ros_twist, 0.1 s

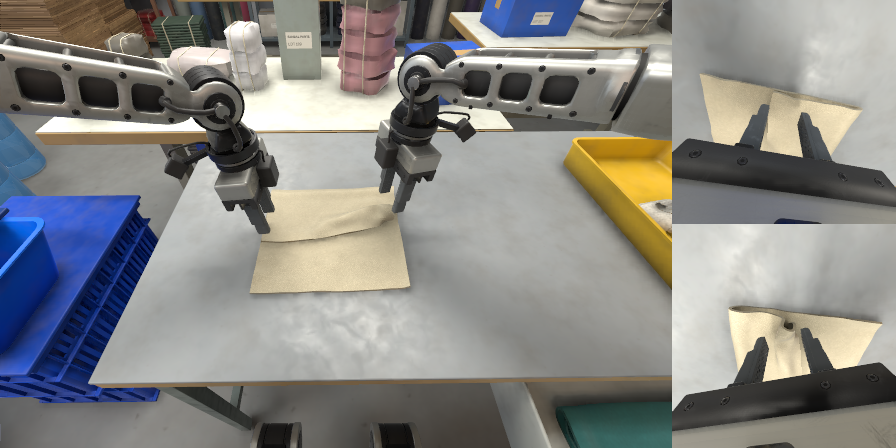R 501 -101 802, -3 8 -100, -94 -33 0, 44. L 458 122 794, 0 -12 -99, 100 -1 1, 39. Base. Head 0 49. Camera 118 0 1161, 66 0 -75, 0 -100 0

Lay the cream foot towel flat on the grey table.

right_twist: {linear: {x: 0.004, y: 0.001, z: -0.022}, angular: {x: 0.08, y: -0.01, z: -0.70}}
right_gripper: {position: 0.044}
left_twist: {linear: {x: 0.018, y: 0.001, z: -0.013}, angular: {x: 0.00, y: 0.00, z: 0.00}}
left_gripper: {position: 0.039}
cmd_vel: {linear: {x: 0.000, y: 0.000}, angular: {z: 0.00}}
head: {pan: 0.00, tilt: 0.00}
